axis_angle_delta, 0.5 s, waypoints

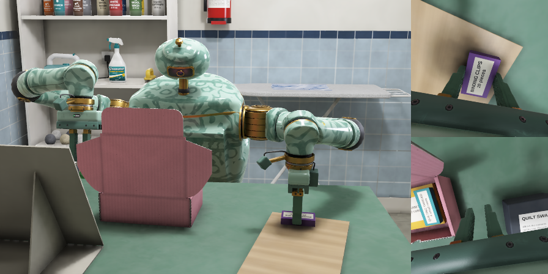R 566 -189 135, 24 3 -97, 3 -100 -2, 20. L 588 372 29, -1 0 -100, -100 -2 1, 49. Base. Camera 1764 374 500, -95 -18 -24, -19 98 0

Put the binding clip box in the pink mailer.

right position: 0.0 0.0 0.0
left position: -0.6 -3.7 7.5; rotation: 0.02 -0.04 1.00 10.6; gripper: 4.0
base: 0.0 0.0 0.0
